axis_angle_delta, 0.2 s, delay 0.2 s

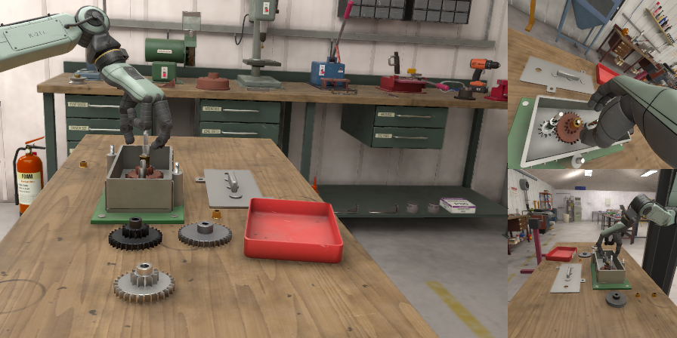R 409 -367 118, -1 0 -100, -23 -97 1, 54, tips 20 20 148, 31 92 150, 8 93 150, -13 49 79. Base. Camera -639 -775 364, 95 15 -26, 17 -98 6

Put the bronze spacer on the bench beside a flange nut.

position: 1.4 0.5 -0.6; rotation: 0.34 -0.45 0.83 1.3; gripper: 5.3; thumb: 0.0 -0.1 0.0; index: 0.0 0.0 0.0; middle: 0.0 0.0 0.0; ring: 0.0 0.0 0.0
base: 0.0 0.0 0.0
